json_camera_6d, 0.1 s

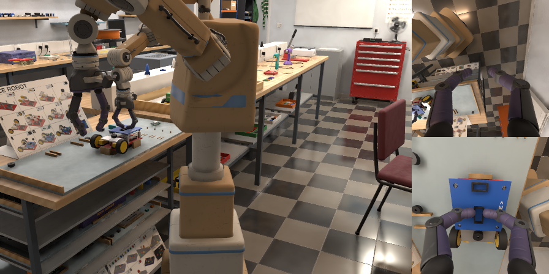R -344 -35 1678, -1 93 36, 89 17 -42, 12, tips 0 -17 130, 0 12 131. L -281 -23 957, -2 95 32, -58 26 -78, 31, tips 0 24 146, 0 -23 147. Base. Camera 588, 2 -95 -32
{"right": {"position": [-0.344, -0.035, 1.678], "rotation": [0.454, -0.321, 0.831, 0.891, 0.173, -0.420], "gripper": 0.012, "thumb": [0.000, -0.017, 0.130], "index": [0.000, 0.012, 0.131]}, "left": {"position": [-0.281, -0.023, 0.957], "rotation": [0.817, 0.198, -0.542, -0.576, 0.255, -0.776], "gripper": 0.031, "thumb": [0.000, 0.024, 0.146], "index": [0.000, -0.023, 0.147]}, "base": [0.000, 0.000, 0.000]}

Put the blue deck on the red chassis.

{"right": {"position": [-0.343, -0.030, 1.681], "rotation": [0.454, -0.322, 0.831, 0.891, 0.173, -0.420], "gripper": 0.000, "thumb": [0.000, -0.008, 0.125], "index": [0.000, -0.001, 0.123]}, "left": {"position": [-0.281, -0.023, 0.957], "rotation": [0.817, 0.199, -0.541, -0.576, 0.254, -0.776], "gripper": 0.031, "thumb": [0.000, 0.024, 0.146], "index": [0.000, -0.024, 0.147]}, "base": [0.000, 0.000, 0.000]}
